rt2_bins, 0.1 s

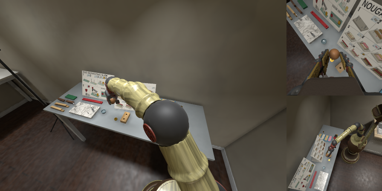R 560 575 238, 31 35 -89, 74 -68 -1, 40. Camera 59 215 807, 73 14 -67, 20 -98 0

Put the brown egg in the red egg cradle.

0 125 111 133 129 128 125 183
